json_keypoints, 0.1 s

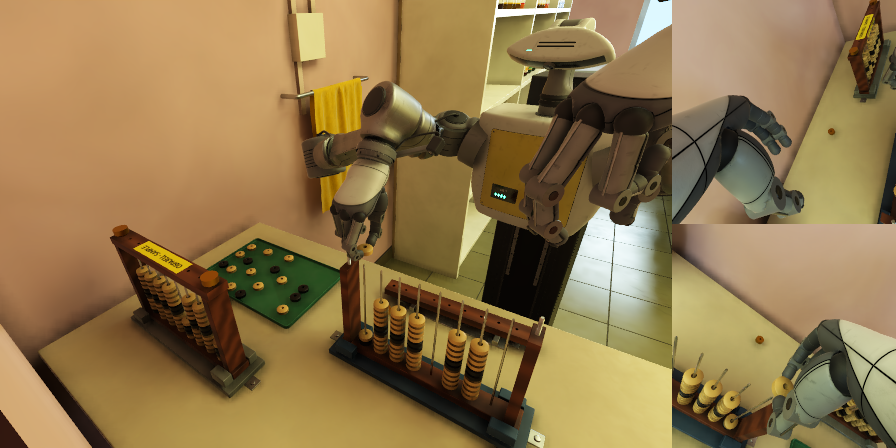R 654 -74 246, 0 0 -100, 99 16 0, 11, tips 17 32 122, 18 70 123, 7 48 70, -11 45 62. L 702 211 433, 0 0 -100, -87 50 0, 54, tips 13 -16 134, 26 -86 135, 6 -86 135, -11 -44 71. Base. Camera 1015 250 577, -59 -64 -49, -71 70 -6
{"right": {"points": [653.7, -73.7, 366.1, 638.4, -76.7, 246.1, 669.0, -71.6, 246.1], "thumb": [16.6, 31.9, 122.0], "index": [18.1, 70.1, 122.9], "middle": [6.8, 48.2, 69.5], "ring": [-11.1, 45.4, 61.5]}, "left": {"points": [702.8, 210.7, 553.3, 670.4, 229.4, 433.4, 734.5, 192.6, 433.1], "thumb": [12.8, -15.6, 134.0], "index": [25.6, -85.7, 135.3], "middle": [6.5, -85.8, 135.3], "ring": [-11.2, -43.6, 71.3]}, "base": [0.0, 0.0, 0.000]}

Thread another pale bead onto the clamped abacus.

{"right": {"points": [653.9, -74.1, 362.3, 644.0, -76.1, 242.3, 663.7, -72.8, 242.3], "thumb": [16.6, 36.8, 120.8], "index": [18.5, 65.8, 121.7], "middle": [6.8, 48.2, 69.4]}, "left": {"points": [702.7, 210.4, 553.3, 670.3, 229.2, 433.5, 734.4, 192.4, 433.2], "thumb": [12.5, -14.9, 133.9], "index": [25.6, -85.5, 135.3], "middle": [6.8, -86.1, 135.3], "ring": [-11.0, -43.6, 71.6]}, "base": [-0.1, 0.1, 0.000]}
